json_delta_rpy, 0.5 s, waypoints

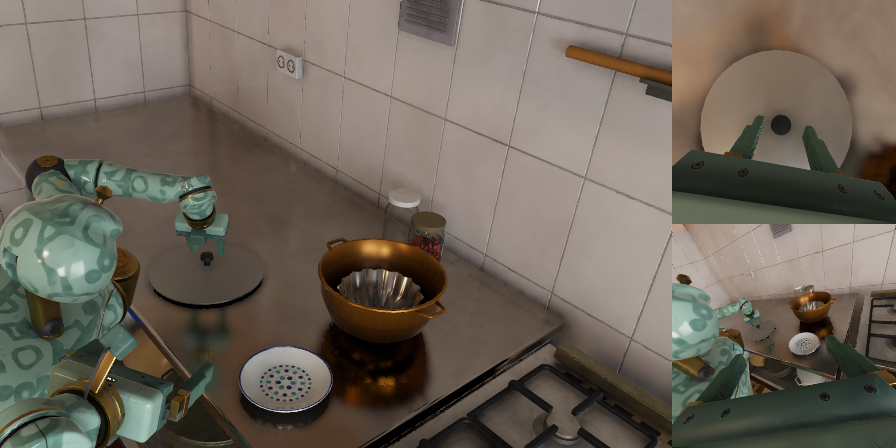R 394 -94 372, 14 94 -30, 98 -17 -9, 110. L 243 612 73, -3 42 -91, 100 2 -2, 55. Camera 625 -634 881, -6 87 -49, 99 10 7

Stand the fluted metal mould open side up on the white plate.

{"right": {"position": {"x": 0.3, "y": -0.1, "z": -0.2}}, "left": {"position": {"x": 62.1, "y": -39.5, "z": 76.9}, "rotation": {"roll": -6.7, "pitch": 8.0, "yaw": -28.2}, "grip": 0.48}}
